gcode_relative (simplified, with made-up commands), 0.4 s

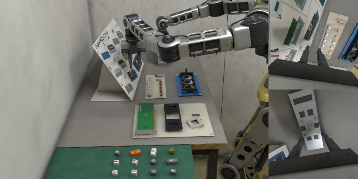R 583 -114 22, 0 0 -100, -87 -50 0, 72. L 560 215 123, 0 -1 -100, -88 -47 0, 27. Base. Camera -186 1391 722, 48 -75 -46, -86 -51 -7

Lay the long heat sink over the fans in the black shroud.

T1 G91 G1 X-0.1 Y0.1 Z-3.1
